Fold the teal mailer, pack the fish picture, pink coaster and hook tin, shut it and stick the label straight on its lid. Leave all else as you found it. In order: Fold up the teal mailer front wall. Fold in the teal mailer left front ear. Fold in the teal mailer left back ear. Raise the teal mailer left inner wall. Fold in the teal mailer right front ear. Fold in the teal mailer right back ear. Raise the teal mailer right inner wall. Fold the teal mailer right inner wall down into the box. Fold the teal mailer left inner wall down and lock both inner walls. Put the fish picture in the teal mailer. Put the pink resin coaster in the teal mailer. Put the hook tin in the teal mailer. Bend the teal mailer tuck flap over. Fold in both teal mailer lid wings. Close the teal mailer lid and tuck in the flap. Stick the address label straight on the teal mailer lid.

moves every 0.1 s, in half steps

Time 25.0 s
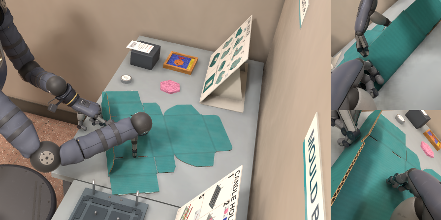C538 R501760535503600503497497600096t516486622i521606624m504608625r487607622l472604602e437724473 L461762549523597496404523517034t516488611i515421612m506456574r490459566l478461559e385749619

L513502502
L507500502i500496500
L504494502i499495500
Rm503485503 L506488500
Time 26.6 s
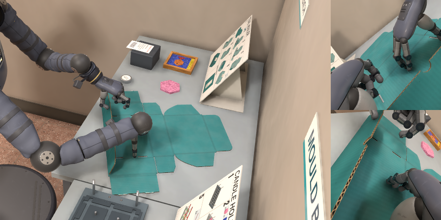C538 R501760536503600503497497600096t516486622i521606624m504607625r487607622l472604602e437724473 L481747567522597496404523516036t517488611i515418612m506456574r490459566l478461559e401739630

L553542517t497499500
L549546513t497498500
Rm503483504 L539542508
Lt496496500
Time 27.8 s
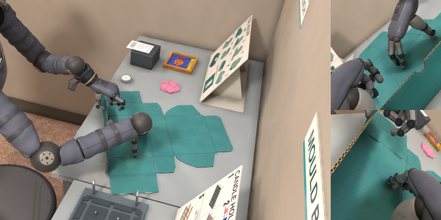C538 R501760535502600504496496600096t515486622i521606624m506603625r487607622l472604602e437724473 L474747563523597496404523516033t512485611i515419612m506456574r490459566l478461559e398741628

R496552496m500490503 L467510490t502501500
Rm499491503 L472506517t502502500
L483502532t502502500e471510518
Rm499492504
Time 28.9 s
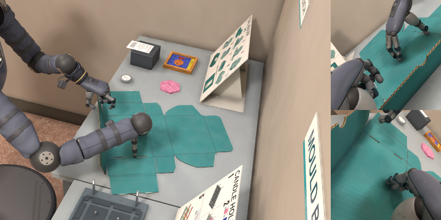C538 R501760535502600504496496600096t515487622i521606624m505603626r487607622l472604602e437724473 L466748565523597496404523516035t515487611i515419612m506456574r490459566l478461559e392744630

Rt498506501m498498502
hold
Rm498499502
hold
Rm498500502
Rm498501502
hold
R497552497m498502502
hold
Rm498503502
L495506486
Rm497503502 L475508460
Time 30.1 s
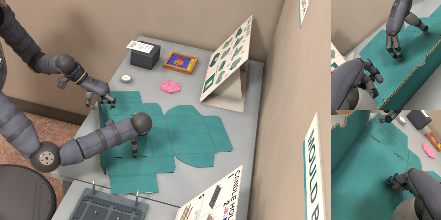C538 R501760535502600503496497600096t515488622i521606624m504604625r487607622l472604602e437724473 L466748564523597496404523516035t515487611i515419612m506456574r490459566l478461559e391744629

Rm497504502 L461510441
L458512438500502500500
Rt499505501m497505502 L465520448
L477532462500502503500
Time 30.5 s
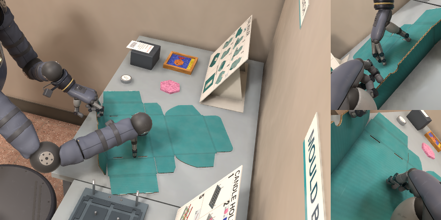C538 R500760535502600504495497600096t514488622i521606624m504605626r487607622l472604602e437724473 L456749552523597496404524517035t515487611i515418612m506456574r490459566l478461559e388747621

L491540478
Rm498505501 L505544490
R499554501m498506501 L511546501
Rt500505501m498506500 L514544504
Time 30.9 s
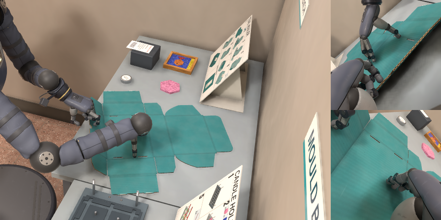C538 R500760535502600504496496600096t514489622i521606624m504605626r487607622l472604602e437724473 L454757549523597496404523518035t515488611i515418612m506456573r490459566l478461559e385749620

L514540504e495500512
Rm497507500 L514528504m500500502
L517516504
L518510502
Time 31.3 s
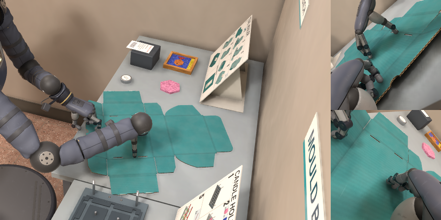C538 R501760535503600503495497600096t514489622i521606624m504605625r487607622l472604602e437724473 L456762549523597496404523518035t515488611i515418611m506456574r490459566l478461559e384749622

Rm497508500 L522508504
L527508506i500501501
L532508506
Rt501504501 L541508507
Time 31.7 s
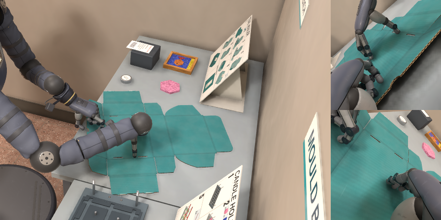C538 R500760535503600503495497600096t514489622i521606624m504605625r487607622l472604602e437724473 L459762550522597496404523518035t515487611i515419612m506456575r490459566l478461559e386748621

Rm497509500 L535506506
L521504505
L511502503i500499500
R499554499 L506500500
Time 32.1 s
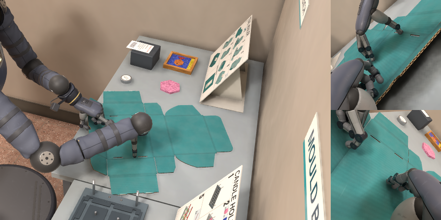C538 R501760535502600503495497600096t515489622i521606624m504605625r487607622l472604602e437724473 L463762550522597496404522518035t515488611i515419612m506456575r490459566l478461559e388747621

Rm497510500 L506494500m501500499
L506488500
Rt501504501m497510500 L512476505
L521462511
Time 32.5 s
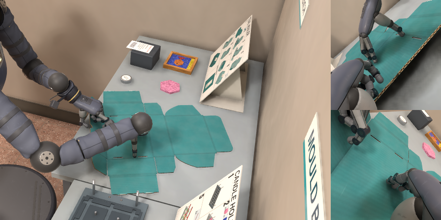C538 R501760535502600503495497600096t515489622i521606624m504606625r487607622l472604602e437724473 L462758551522597496404523518035t515488611i515418612m507456574r490459566l478461559e389747621

Rm497510500 L529456520m499500501
L534458529
L540468536e527482521
Rm497511500 L546474540e527480524
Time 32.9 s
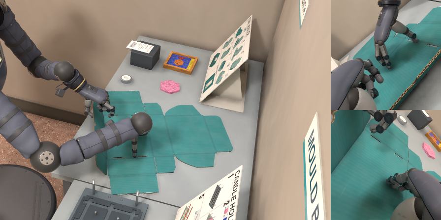C538 R501760535502600503495497600096t515489622i521606624m504606625r487607622l472604602e437724473 L468748556522597496404523518035t515488611i515418612m506456575r490459566l478461559e395744623

L551484540e524482524
Rt501503501 L554492540
Rm497509499 L556502539t499499499
R497552500m498504500 L554516537
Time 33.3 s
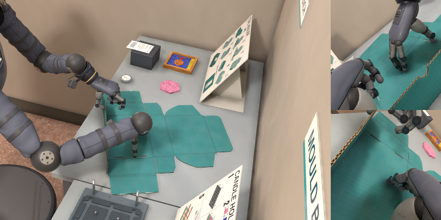C538 R501760535502600502495498600096t515488622i521606624m503614625r487607622l472604602e437724473 L477745564522597496404523518036t516488611i515418612m506456575r490459566l478461559e399740627

Rm498501500 L555528532
Rm499497501 L555538523
Rm500495502 L553544514t498499500
Rm501492503 L548548508
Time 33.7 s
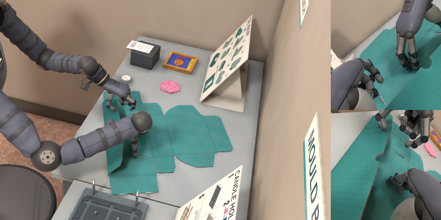C538 R501761535502600501495499600096t515487622i521606624m502617623r487607622l472604602e437724473 L487751569522598496404522518035t517488610i515418612m506456575r490459566l478461559e401739629

Rm501490503 L535538506t497499500
Rm502488503
Rm503486503 L507516502t497498501
Rt503505501m504485504 L489496497
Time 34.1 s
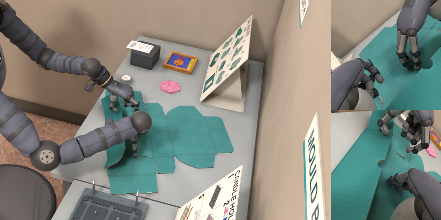C538 R501761536503600501496499600096t514487622i520606624m500616623r487607622l472604602e437724474 L489752569521598496404522518036t516488610i515418612m506456575r490459566l478461559e401738629

Rm504483504 L468484488t496498502
Ri501501500m504481504 L453478480
Rm505480504 L449484473e485510498
Rm505478504 L455494468
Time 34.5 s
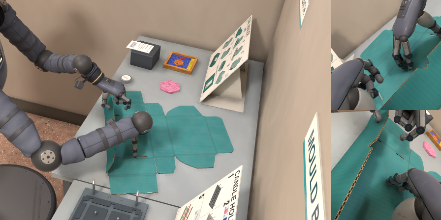C538 R501761536503600502496499600096t516486622i521605625m501615623r487607622l472604602e437724474 L480748566522597496404523518035t512487612i515418612m506456575r490459566l478461559e399740628

Rt500506501m505476504 L459504469t501499500
Ri500502499m504476504 L460508474
Rm504476504 L463508495t502500500
Rt499507502m504477504 L472504522
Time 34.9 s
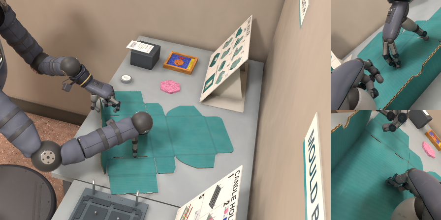C538 R501760536503600503496498600096t516486622i522604625m504609624r487607622l472604602e437724473 L470748562523597496404523518034t514487612i515418612m506456575r490459566l478461559e394743627

Ri499504499m503478504 L484502530
Rm503479503 Lt501501499
Rt499507501i500503499m502482503
Ri500499500m501484503
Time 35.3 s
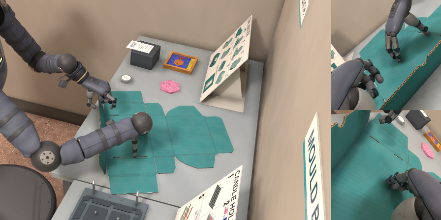C538 R501760536503600504496496600096t516485622i521607624m505603625r487607622l472604602e437724473 L467748566522597496404523518035t515487611i515418612m506456575r490459566l478461559e392743631

Rt498507501m501485503 L507504499
Rt498508502m501485504
Rm501485504
Rm501486504
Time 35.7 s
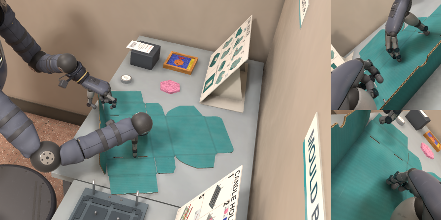C538 R501760536503600504496496600096t516485621i521605624m505603626r487607622l472604602e437724473 L467748566522597496404523518035t515488611i515418612m506456575r490459566l478461559e392743631

Rt498508502
Rm501487503
R495552494m500488503 L507506502
Rt498507501
Rm500489503
Rt498507501
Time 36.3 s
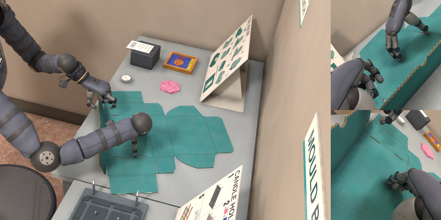C538 R501760536503600504496496600096t515486622i521605624m504604626r487607622l472604602e437724473 L467748566522597496404523518035t515488611i515418612m506456575r490459566l478461559e392743631

Rm500490503
hold
Rt497506501m500491503
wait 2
Rm501492502
hold
Rm501493502
Rm500493503 L507504499
R495552494m500494503
L507504499
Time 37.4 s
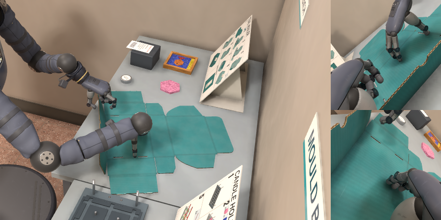C538 R501760535503600504496497600096t515487622i521605624m504605625r487607622l472604602e437724473 L467748566522597496404523518035t515488611i515418612m506456575r490459566l478461559e392743631

Rt498506501
Rm501495503
hold
hold
hold
Rm501495503
Rm501496503
hold
Rt499505501
hold
Rm500496503
Rm500497503
hold
hold
hold
Rm500497502
R496554498m500498502
hold
R496554496
hold
hold
Rm500499502
Rt500505501
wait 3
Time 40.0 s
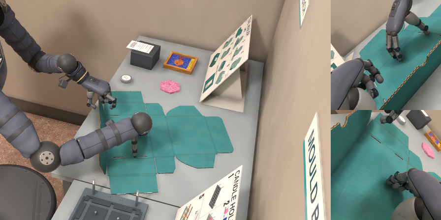C538 R501760535503600503496497600096t515488622i521605624m504606625r487607622l472604602e437724473 L467748566522597496404523518035t515488611i515418612m506456575r490459566l478461559e392743631

L504506510499514499500t500503505i500495507
L499508520498528494500t500507512i500493513
Rm500499502 L494508527496536493500t498507512
L493508525495536494500t500504507i501497505
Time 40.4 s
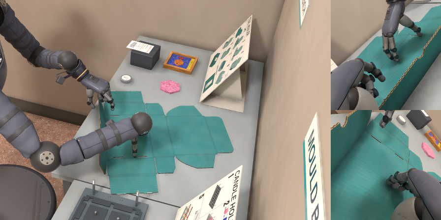C538 R501760535503600503496497600096t515488622i521605624m504606625r487607622l472604602e437724473 L466748569525596491409527533046t515494622i515411624m506456575r490459566l478461559e388741640

L496508525495536494500t502501502
L497508524495536494500t503501501i500499500
L496508525495536494500t502502500
L496508525495534494500t499502500e487452570
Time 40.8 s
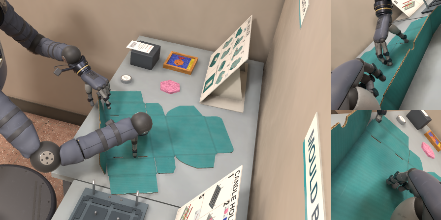C538 R501760535503600503496497600096t515488622i521605624m504606625r487607622l472604602e437724473 L463749573527594481423533554048t517496624i515409625m506456575r490459566l478461559e384734655

L503506527495532494500t498501500
L517502531496528496500
Rt500504501m500500502 L538498528497518497500
L555492520
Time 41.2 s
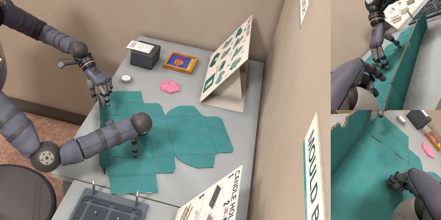C538 R501760535503600503496497600096t515488622i521605624m504606625r487607622l472604602e437724473 L465748579527593473436538567049t515497624i515409625m506456575r490459566l478461559e385724666

L562490506
L564488494
L561490481
L556490469t499498500
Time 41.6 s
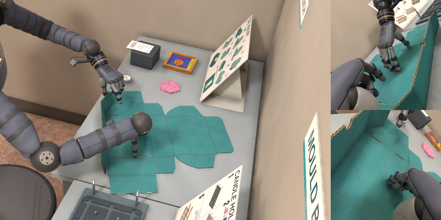C538 R501760535503600503496497600096t515488622i521605624m504606625r487607622l472604602e437724473 L477745578526593473437538567051t515499624i515409625m506456575r490459566l478461559e394722663

Rm500500501 L546494456t499497500
L536498447
L519502443t500496500
L503504441
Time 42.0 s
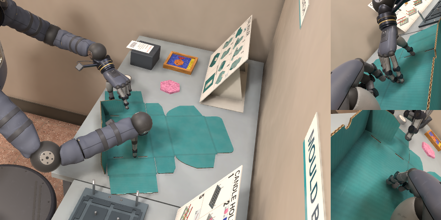C538 R501760535503600503496497600096t515488622i521605624m504606624r487607622l472604602e437724473 L483743568526593473437538568051t514499624i515409625m506456575r490459566l478461559e402724654

Rm500501502 L491506444
L480512451t501497501
Rm500501503 L473516457t502497501
L474516464
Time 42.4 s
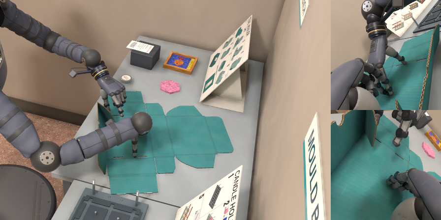C538 R501760535503600503496497600096t515488622i521605624m504606625r487607622l472604602e437724473 L478744558526593473437538567048t514496625i515409625m506456575r490459566l478461559e403729647

L484512479
L502506496
L520498517t502500500
Rm499501502 L535492536t502501500
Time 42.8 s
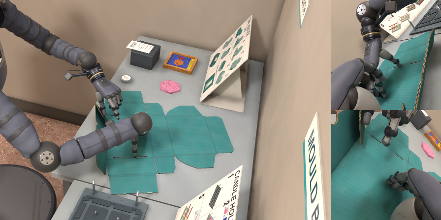C538 R501760535503600503496497600096t515488622i521605624m504606625r487607622l472604602e437724473 L476744556526593473437538568046t515494625i515409625m506456575r490459566l478461559e402730647

R496554498 L537488547
L530488551t501502499
L515488553t500502499
L504490555t499502500
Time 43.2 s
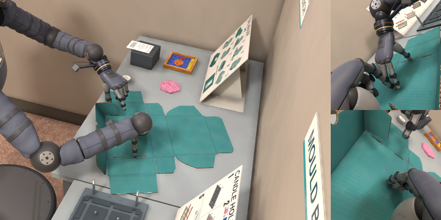C538 R501760535503600503496497600096t515488622i521605624m504606625r487607622l472604602e437724473 L480741566526593473437538567048t516496624i515409625m506456575r490459566l478461559e402725654

L491494559
L482498558
L488500538
hold
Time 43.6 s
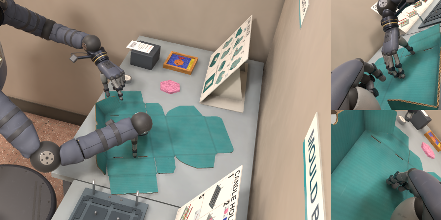C538 R501760535503600503496497600096t515488622i521605624m504606625r487607622l472604602e437724473 L476739577527592473437538567049t515497625i515409625m506456575r490459566l478461559e395721663

Rm499502501
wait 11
Rm500503502
hold
hold
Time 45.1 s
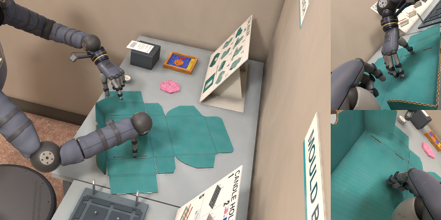C538 R501760535503600503496497600096t515488622i521605624m504606625r487607622l472604602e437724473 L476739577526593473437538567049t515497625i515409625m506456575r490459566l478461559e395721663

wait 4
Rm499503501
hold
L521508508501500504500t500498498i500505493
L550514533508502509500t500493493
L578520551512506513500t500495492i500504492
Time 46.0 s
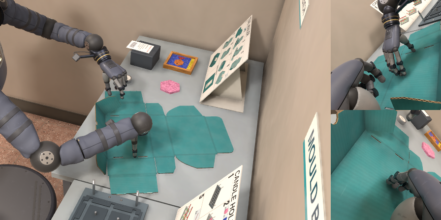C538 R501760535503600503496497600096t515488622i521605624m504606625r487607622l472604602e437724473 L480740580524594475436534569043t515494622i515415620m506456575r490459566l478461559e398719662

Rm499503502 L589524558513506512500t500497493i500504492
L592526552512506511500t500497493i500503496
Rt500504501 L594530545508506509500t500493498i500505500m500500499
L596534538504504504500t500498497i500500499
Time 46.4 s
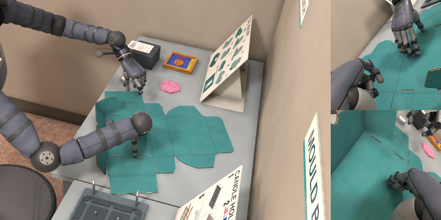C538 R501760535503600503496497600096t515488622i521605624m504606625r487607622l472604602e437724473 L497744591515597482437524574035t515488613i515419614m506456574r490459566l478461559e409713658

L596538535503502503500t500497500i500503499
Rm499504501 L593542532501502501500t500493499i501507498m500500497r500500497l501500498
L582552526500502500500t500502499i500499499m500500501r500500501l501500500
L561562518501502499500t500503498m500500501r500500501
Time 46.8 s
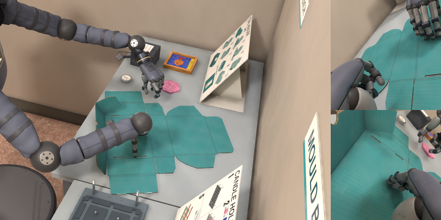C538 R501760535503600503496497600096t515488622i521605624m504606625r487607622l472604602e437724473 L515752598514597482439523576028t515483612i516424612m506456573r490460564l479460558e420711645

L535564509
L515556502t500502499i500498500
L507542499
L507526496
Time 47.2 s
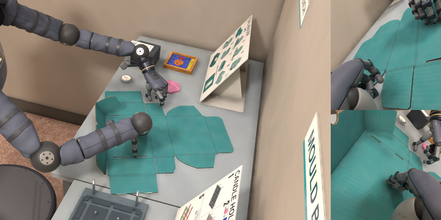C538 R501760535503600503496497600096t515488622i521605624m504606625r487607622l472604602e437724473 L518762598514597482439523576035t515487611i515419612m506456574r490459566l479461559e423713639

Rm499504501 L509514492
L509512486
L508510482
L510510481t500500501
